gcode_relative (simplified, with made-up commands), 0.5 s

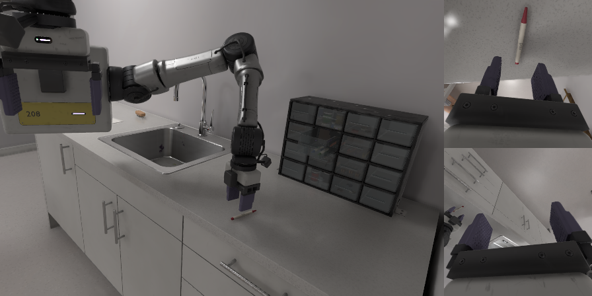R 596 99 353, 0 0 -100, 0 -100 0, 94. L 442 481 58, -1 0 -100, 97 22 -1, 50. Base. Camera 1041 186 444, -88 34 -34, 33 94 8

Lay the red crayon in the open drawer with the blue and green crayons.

T2 G91 G1 X0.3 Y0.9 Z-14.3 A0.0 B0.1 C1.8 S17.7
